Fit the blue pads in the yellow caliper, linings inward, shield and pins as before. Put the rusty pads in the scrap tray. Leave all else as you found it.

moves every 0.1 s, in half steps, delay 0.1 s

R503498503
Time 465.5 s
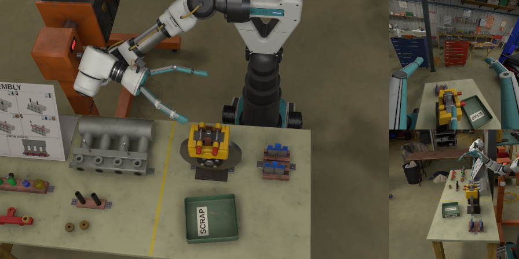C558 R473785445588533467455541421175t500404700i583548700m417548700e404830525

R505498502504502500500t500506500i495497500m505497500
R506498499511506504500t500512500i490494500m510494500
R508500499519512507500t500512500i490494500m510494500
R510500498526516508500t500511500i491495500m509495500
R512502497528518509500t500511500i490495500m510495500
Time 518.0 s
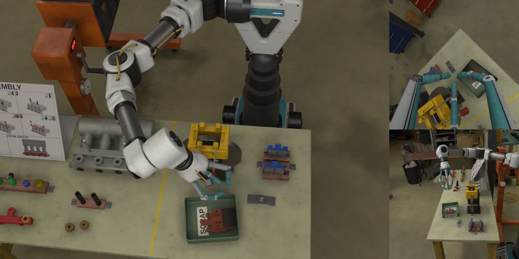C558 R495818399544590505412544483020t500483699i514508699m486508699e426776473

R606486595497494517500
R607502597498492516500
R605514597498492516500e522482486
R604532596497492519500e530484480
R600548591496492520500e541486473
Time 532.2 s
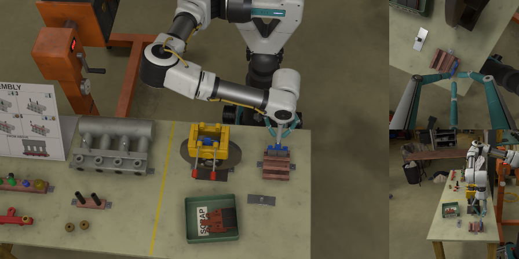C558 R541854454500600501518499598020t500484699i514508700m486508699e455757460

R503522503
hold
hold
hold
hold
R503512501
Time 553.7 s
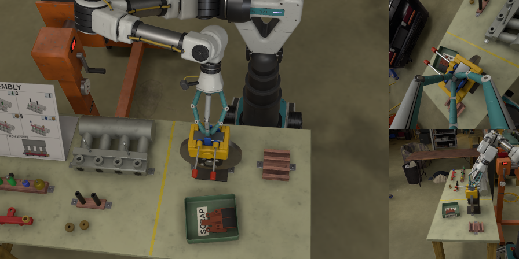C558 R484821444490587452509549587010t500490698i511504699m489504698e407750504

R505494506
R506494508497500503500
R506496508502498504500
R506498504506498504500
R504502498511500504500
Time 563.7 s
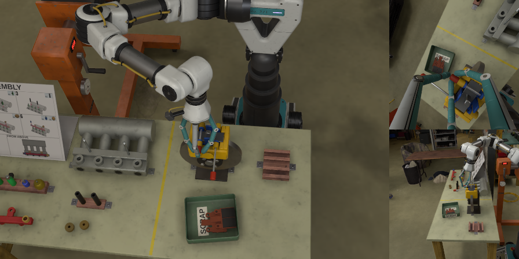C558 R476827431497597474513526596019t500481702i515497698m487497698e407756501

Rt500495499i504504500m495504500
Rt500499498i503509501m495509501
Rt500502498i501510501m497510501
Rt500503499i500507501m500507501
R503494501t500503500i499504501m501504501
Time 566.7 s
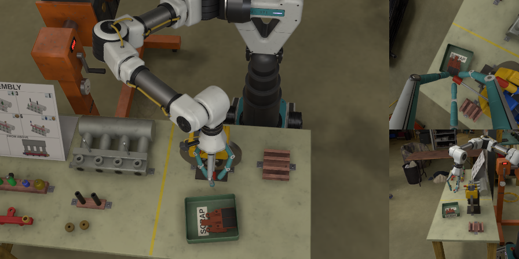C558 R487828407497597474514526596027t500480699i517510700m483510700e421755483

Ri496497500m505497500
Rt500504501i495498500m505497500
Rt500504501i495498500m505497500
Rt500505500i499500500m501499500
Rt500506499
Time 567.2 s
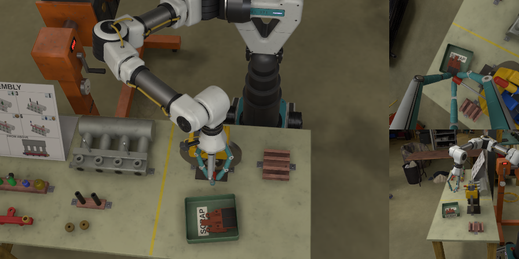C558 R487828407497597474514526596015t500487700i513507700m488506701e421755483

Rt500506500i500500499
Rt500505500m501500499
Rt500505500
Rt500503498i493497498m507496497
Rt500508496i487493495m514492495
Rt500512494i481489492m519488492
Rt500513495
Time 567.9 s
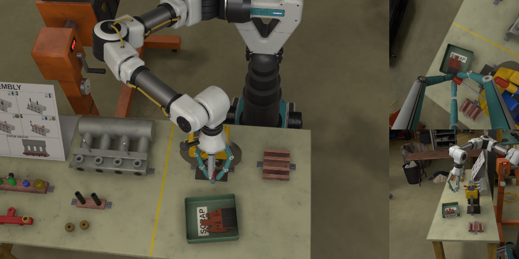C558 R487828407497597474514526596009t500493699i513507699m489506699e421755483

Ri482491493m518491493
hold
Ri482492493
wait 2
R500492511
R501488522
R503488536
R506490548i483494494m517494493
R509490559
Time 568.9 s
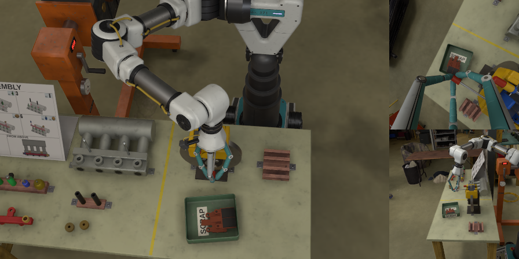C558 R486827408497596474514526595009t500490700i512503699m490501699e420755484

R511492569i483497494m518497493
R514492575
R513494573e484492523
R514494570
R513494569
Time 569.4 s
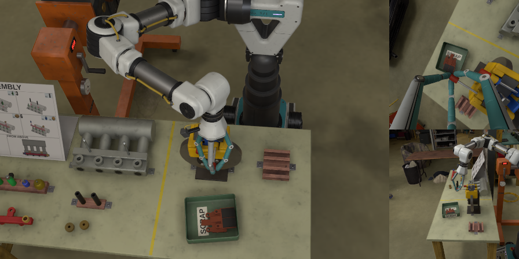C558 R487827417497596473514528595013t500485701i512498699m489497699e417754488

R512496567
R512498565
R511498563
R513496562
R511496559
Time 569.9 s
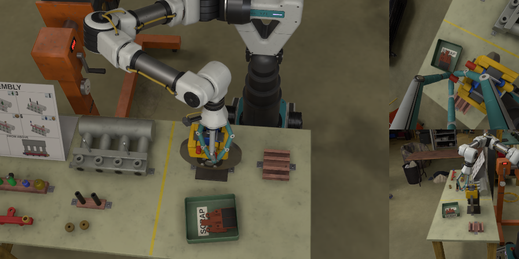C558 R489827426497596473514528595013t500485701i512498699m489497699e415753491

R511496554
hold
hold
R508494533
hold
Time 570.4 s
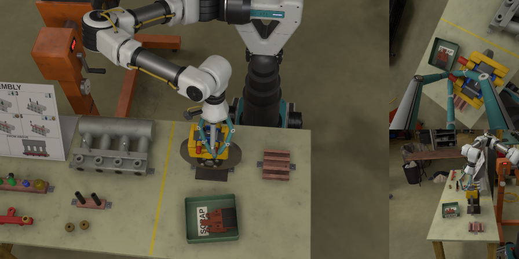C558 R489827430497596473514528595016t500482702i512495698m489494698e414753493

hold
R506494519
R503494507
R501494497
R500494489t500518494i488499495m513499495
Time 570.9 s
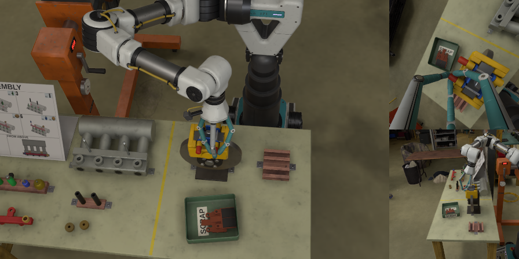C558 R489827430497596473514527595015t500483701i512496699m489495699e414753492

R501494493t500503499i496498498m505498498
Rt500494501i501496499m499496499
Rt500493501i501496499m499496499
Rt500494501i502498499m499498499
Rt500496501i502500500m499499500
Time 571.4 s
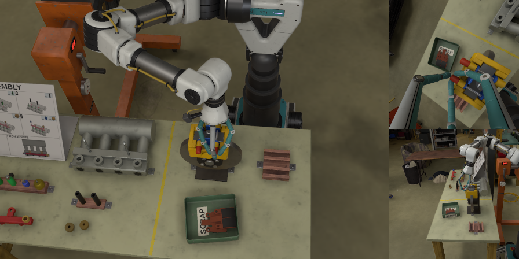C558 R489827429497597474514526596017t500482701i514497699m487497699e414753491

Rt500495500i504504500m495504500
Rt500497499i504508501m494510500
Rt500501498i502509501m496511500
Ri500507501m499507501
R503496501t500502499i499505500m501503500
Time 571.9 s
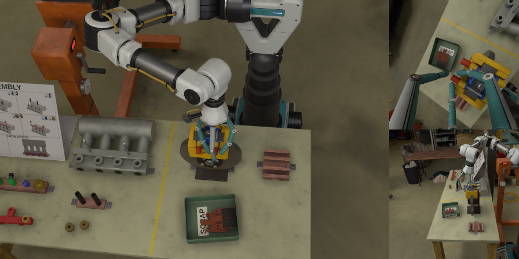C558 R489827429497597474514526596028t500477700i518505699m482506699e415753491

R502486499t500501500m501502500
R502472499t500501500
R502448499
R502428499t500497500i503502500m497502500e504470514
R503406503t500492500i508505500m492505500
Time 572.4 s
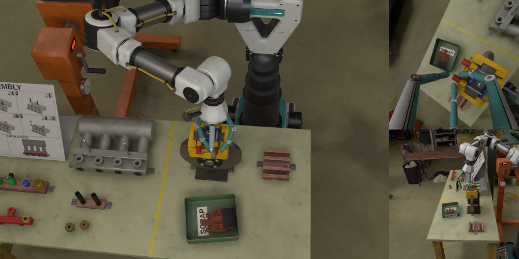C558 R489823428497597474514526596027t500480700i517510699m483510699e415752491

R504394505t500487500i512507500m488507500
R505396506t500488500i511507500m489507500
R503406507
R502430505
R502450504
